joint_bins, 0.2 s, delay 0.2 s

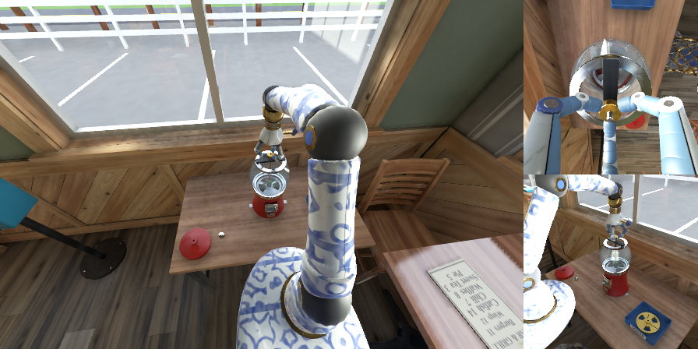R joints 4 26 12 84 -5 70 -145, 555 39 379, 0 1 -100, -89 46 0, 24, tips 0 -21 132, 17 9 131, -17 9 132. Torso joints 582. Base. Head -7 49. Camera 18 142 883, 66 -8 -75, -12 -99 0

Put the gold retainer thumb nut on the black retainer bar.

128 128 128 130 128 126 128 16 128 128 128 128 128 128 128 128 128 128 128 128 128 128 128
